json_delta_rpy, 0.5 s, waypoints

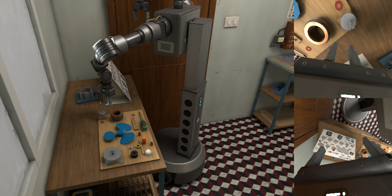R 311 45 534, -1 0 -100, -97 24 1, 110. L 287 511 94, 0 0 -100, 99 -14 0, 33. Base. Camera -556 1379 842, 45 -73 -52, -85 -52 -2

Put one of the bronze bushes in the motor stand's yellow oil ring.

{"right": {"position": {"x": -0.2, "y": 0.1, "z": 0.1}, "rotation": {"roll": 0.0, "pitch": -0.1, "yaw": 0.0}}, "left": {"position": {"x": -188.3, "y": 53.4, "z": -10.5}, "rotation": {"roll": -0.1, "pitch": 0.1, "yaw": 0.0}, "grip": 0.29}, "base": {"forward": 0.1, "left": 0.0, "turn_left": 0.0}}
